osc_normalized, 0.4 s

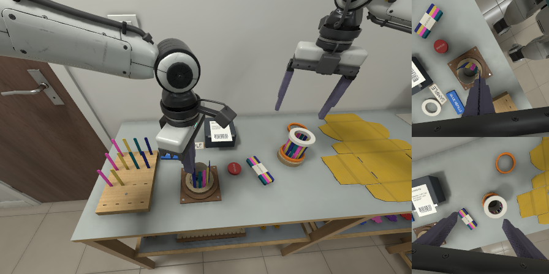R 501 -319 1047, 0 0 -100, -45 -89 0, 108. L 388 9 970, -1 -1 -100, -91 40 0, 1. Base. Camera 150 -8 1322, 70 -7 -72, -11 -99 0

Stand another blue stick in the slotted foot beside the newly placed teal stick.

[0.000, 0.000, 0.000, 0.000, 0.000, 0.000, -0.68, 0.036, -0.011, -0.019, 0.000, 0.000, 0.000, 1.00, 0.000, 0.000, 0.000]
